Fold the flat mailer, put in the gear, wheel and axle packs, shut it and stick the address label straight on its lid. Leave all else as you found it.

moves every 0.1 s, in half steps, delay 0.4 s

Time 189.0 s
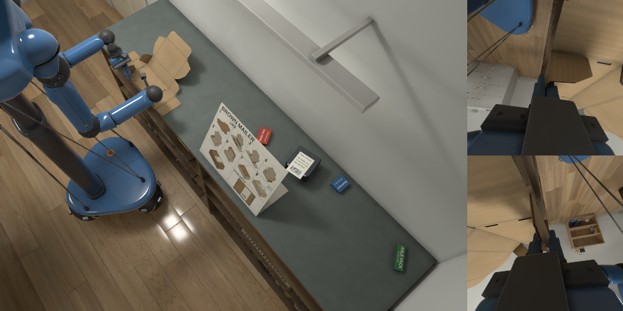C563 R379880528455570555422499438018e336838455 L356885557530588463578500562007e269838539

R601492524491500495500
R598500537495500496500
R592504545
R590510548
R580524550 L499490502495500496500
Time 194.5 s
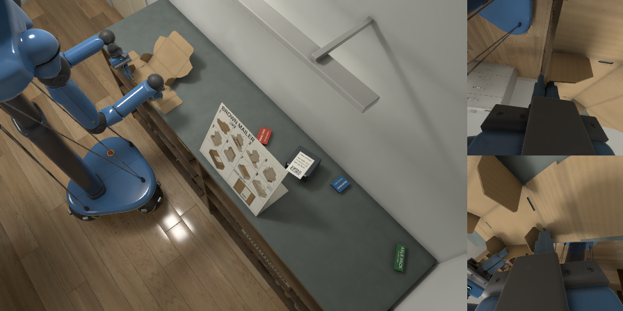C563 R387887534474591532542540419000e344838461 L356885557530588464578499563007e269838539

R522476505513502487500
R539468503516508487500
R541462497515506491500
R543452488512504497500
R539448483509502505500
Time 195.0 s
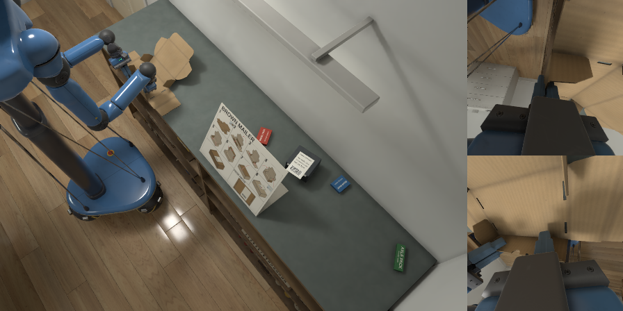C563 R381884538476594525558534426000e344838462 L356885557530588463579500562007e269838539

R524466489505500504500
hold
hold
hold
hold
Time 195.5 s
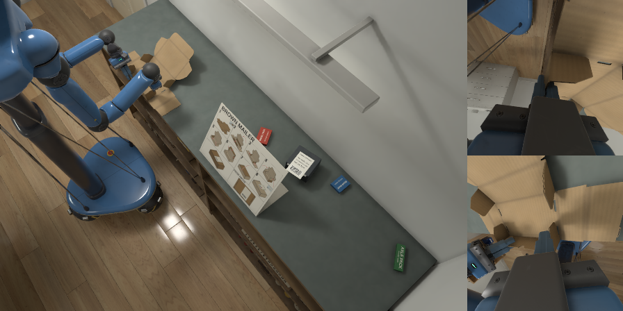C563 R391873535479591535557540428000e345838462 L356885557530588463578499562007e269838539

hold
hold
R502500501
hold
hold
hold
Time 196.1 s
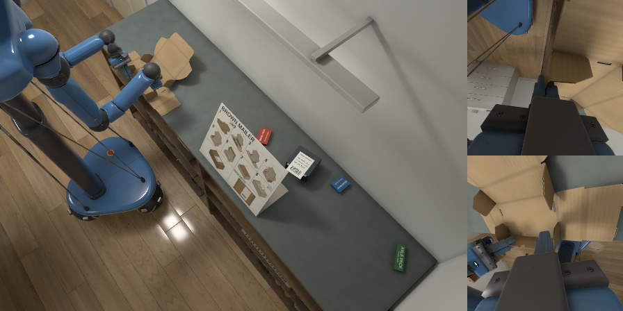C563 R391873535479591535557540428000e345838462 L356885557530588463578499562007e269838539

R528502468509500507500
R554504438517500514500
R563504427519502515500
R564506428519500515500
R563512430516500515500
R559518432514500514500
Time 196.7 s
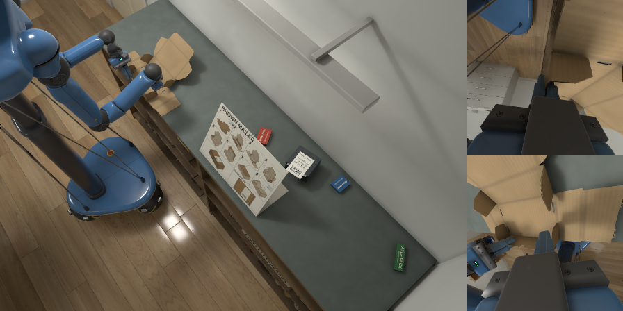C563 R395873530476589539555546430000e346838461 L356885557530588463579499562007e269838539

R555530434513496516500 L499490502495500496500
R547544440510496516500 L498480503491500493500
R521554473507496511500 L496478505488500493500
R493558509503498505500 L496480505489500491500
R471540536 L498488503492500494500
